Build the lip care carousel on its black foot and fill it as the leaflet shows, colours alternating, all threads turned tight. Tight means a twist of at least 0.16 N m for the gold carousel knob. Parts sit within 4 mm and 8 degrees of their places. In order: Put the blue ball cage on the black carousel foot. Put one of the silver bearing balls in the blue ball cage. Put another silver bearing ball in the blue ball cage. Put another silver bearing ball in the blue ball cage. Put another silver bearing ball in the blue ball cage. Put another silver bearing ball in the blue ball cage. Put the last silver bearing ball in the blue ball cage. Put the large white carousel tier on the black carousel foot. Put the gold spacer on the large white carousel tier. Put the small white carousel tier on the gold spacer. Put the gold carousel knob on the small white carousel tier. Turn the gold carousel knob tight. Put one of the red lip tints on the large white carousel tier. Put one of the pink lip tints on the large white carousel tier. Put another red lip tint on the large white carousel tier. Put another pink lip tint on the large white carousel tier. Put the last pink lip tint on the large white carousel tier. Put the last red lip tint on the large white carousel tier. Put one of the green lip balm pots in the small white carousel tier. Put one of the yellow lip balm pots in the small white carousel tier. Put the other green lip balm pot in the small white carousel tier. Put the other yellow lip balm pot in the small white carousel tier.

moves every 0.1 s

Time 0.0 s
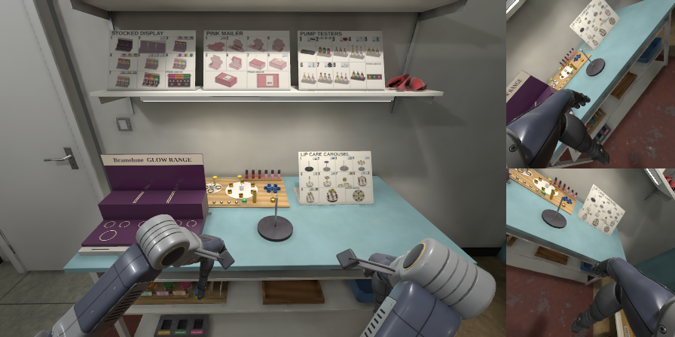C526 R560611323500600500533500595096t515488623i521606624m504606625r487607622l472604602e506608266 L472619344500600500468500405096t515512623i521394624m504394625r487393622l472396602e407616293 E519526

R501500499 L501499499
B501502498
B505506494
R500499499 L500500499 B511512489
B517519484
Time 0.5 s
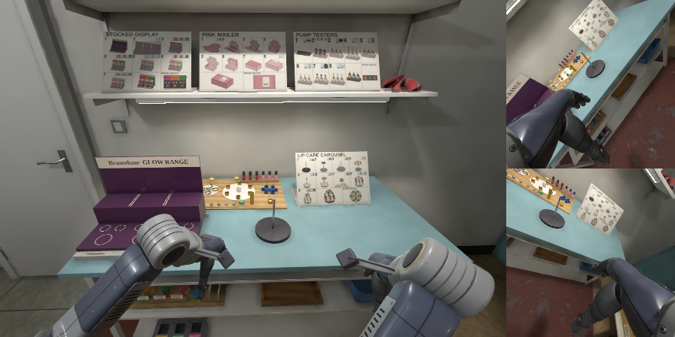C525 R560611323500600500533500595096t515488623i521606624m504606625r487607622l472604602e505608268 L472619345500600500468500405096t515512623i521394624m504394625r487393622l472396602e407616295 E519526

B522525478
B527530472
B531534468
B535538464
B539542461
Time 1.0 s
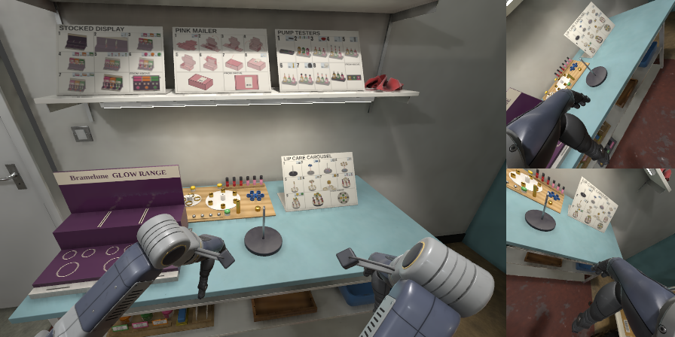C526 R561611323500600500533500595096t515488623i521606624m504606625r487607622l472604602e507608264 L472619345500600500468500405096t515512623i521394624m504394625r487393622l472396602e408616290 E519526

B542545458
B544547456
R500500499 B546549454
B547551452
B547551452
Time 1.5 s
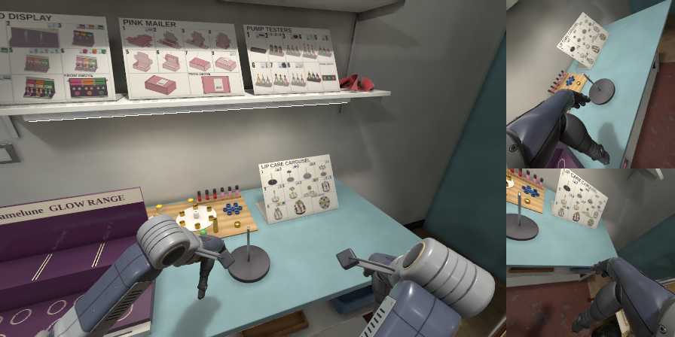C526 R561611323500600499533500595096t515488623i521606624m504606625r487607622l472604602e507608263 L472619344500600500468500405096t515512623i521394624m504394625r487393622l472396602e408616289 E519526

B547550453
B546549454
B544547455
B541545458
B538542461
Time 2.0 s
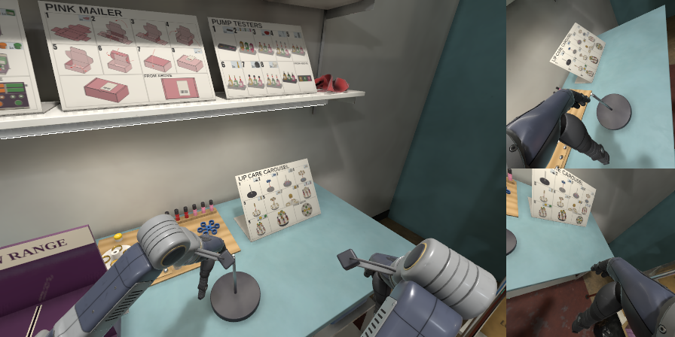C526 R561611322500600499533501595096t515488623i521606624m504606625r487607622l472604602e506608266 L472619344500600500468500405096t515512623i521394624m504394625r487393622l472396602e408616293 E519526

B535538464
B531534468
B526529473
B521524478
B516518483
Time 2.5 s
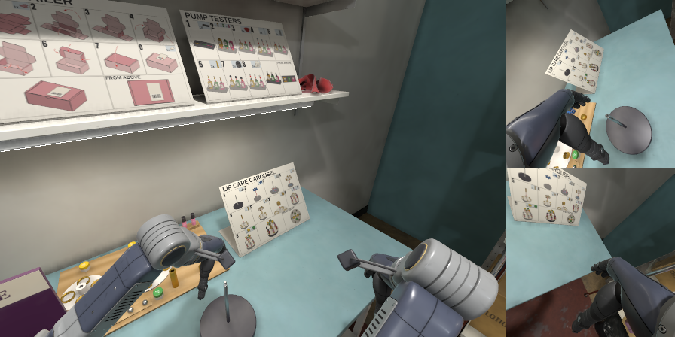C526 R561611322500600499533501595096t515488623i521606624m504606625r487607622l472604602e506608264 L472619343500600500468500405096t515512623i521394624m504394625r487393622l472396602e408616291 E519526

B511512489
B506506495
hold
hold
hold
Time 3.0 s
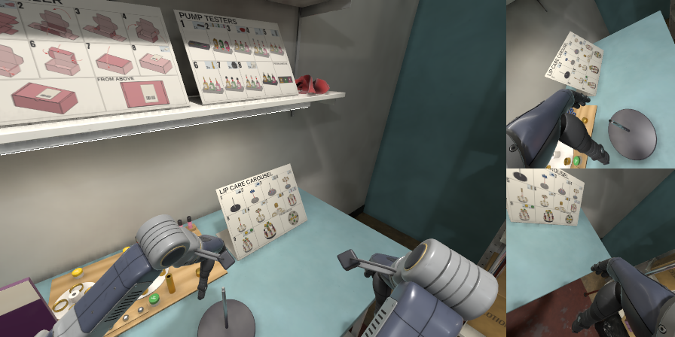C526 R561611322500600500533500595096t515488623i521606624m504606625r487607622l472604602e505608266 L472619344500600500468500405096t515512623i521394624m504394625r487393622l472396602e407616294 E519526

hold
hold
hold
hold
hold
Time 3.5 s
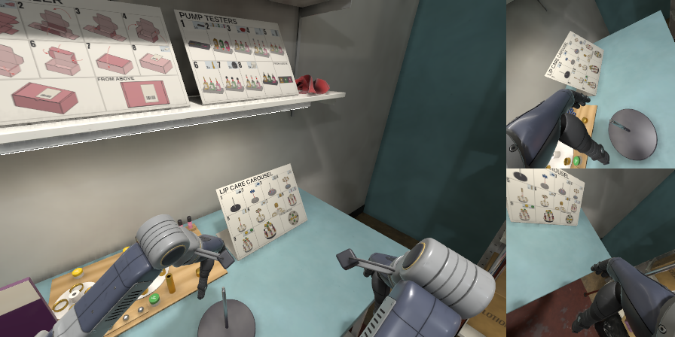C526 R560611322500600499533501595096t515488623i521606624m504606625r487607622l472604602e506608266 L472619344500600500468500405096t515512623i521394624m504394625r487393622l472396602e407616293 E519526

E503502
E521513
E552532
E583552
E601563
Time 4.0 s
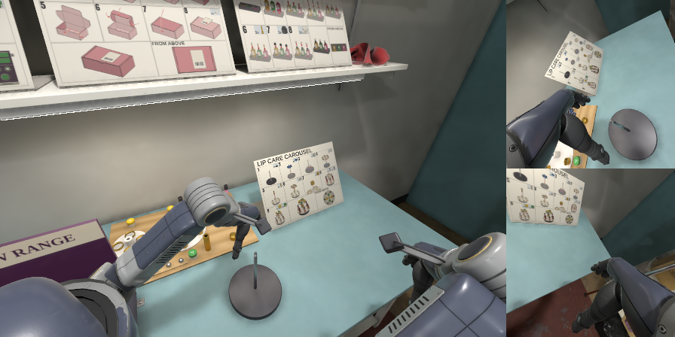C534 R581607306500600499554501584096t515488623i521606624m504606625r487607622l472604602e515605264 L500616347500600500446500416096t515512623i521394624m504394625r487393622l472396602e425613313 E532534

E598562
E575547
hold
hold
hold
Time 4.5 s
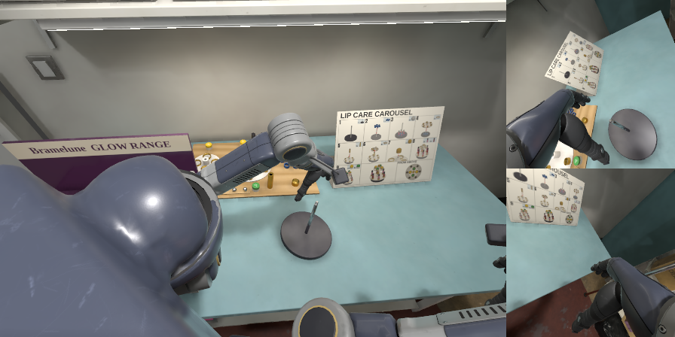C545 R601603277500600499577500564096t515488623i521606624m504606625r487607622l472604602e525601258 L537612342500600500423500436096t515512623i521394624m504394625r487393622l472396602e455608333 E550545

hold
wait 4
Li498500500m500512501r500507501l500501500
Li496500500m500543488r500533498l502518507
Li495500500m501559464r502561474l505549500
Lm502544454r502555453l507563475
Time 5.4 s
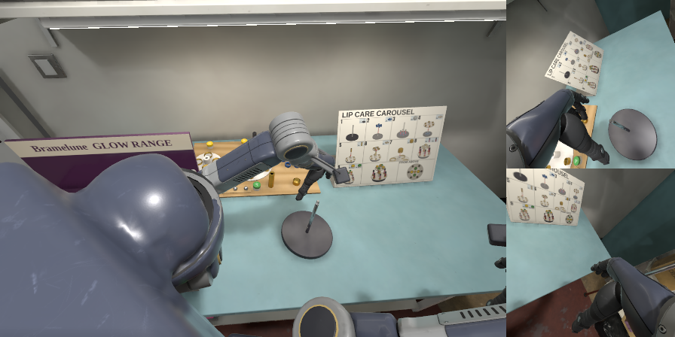C546 R602603277500600499578501563096t515488623i521606624m504606625r487607622l472604602e525600258 L538612342500600500423500437076t515512623i517395624m505446603r486444609l473431608e456608333 E551546

Li498500500m502520465r504531452l505544455
Lr502506471l503516461
Lm500502493r500501488l501501481
Lm500501495r500500494l501500493
L500501501500499500500t500493501i500507501l501500496
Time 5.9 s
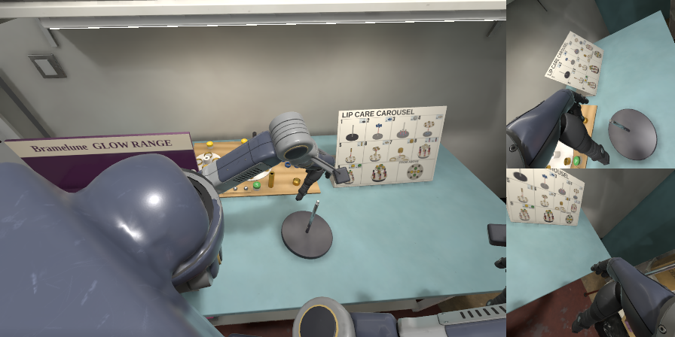C546 R602603277500600499578501563096t515488623i521606624m504606625r487607622l472604602e525600258 L538612342500600500423500437071t515512623i516395624m506457575r490460567l479462562e456608333 E551546

L500504507499498499500t500488501i500511501m500500499
L500509516498495499500t500487501i500512501
L500514526498492498500t500487500i500513500
L500520536498490497500t500487500i500514500
L500525544497488496500t500487500i500513500
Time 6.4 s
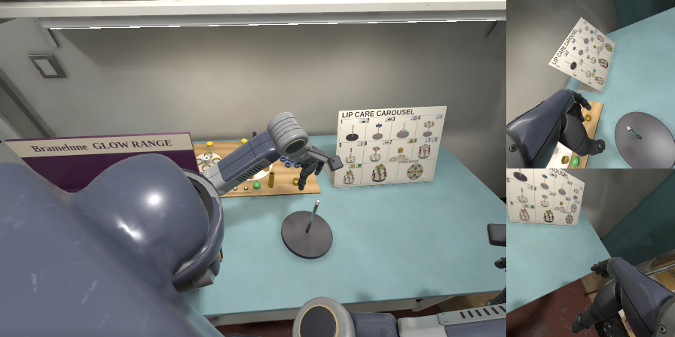C546 R602603277500600499578500563096t515488623i521606624m504606625r487607622l472604602e525600258 L538620357504600496432499427040t515492624i516416625m506456574r490460566l479461560e454612329 E551546

L500527549497486495500t500487500i500513500e498507492
L500528552497485494500t500489500i500505500e501505495
L500529552497484494500t500497500i500505500e505504498
L500529552498484494500t500499500i500503500e508502501
L500529552498485494500t500502500i499500500
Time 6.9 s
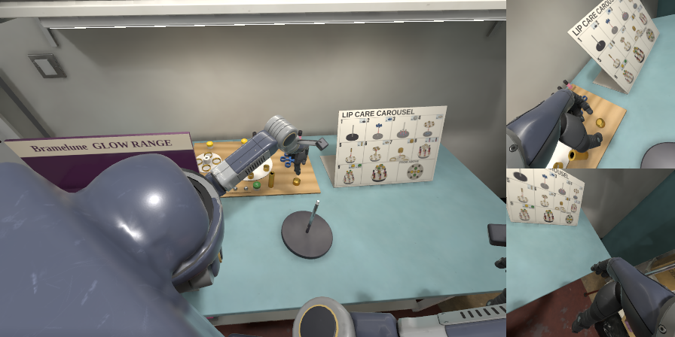C546 R602603277500600499578500563096t515488623i521606624m504606625r487607622l472604602e525600258 L539636385516598491455499411025t515482624i516426625m506456574r490460566l479461560e456614327 E551546

L501529552499485494500t500490498i500510498m500500499r500500499l500500498
L501529552499484494500t500498500i500501500m501500500r500500501l500500499
L500528552499484494500t501490498i501510498m500500499r500500499
L500527550500485494500t500502501i500497501m500500501r500500501
L501525546501486494500
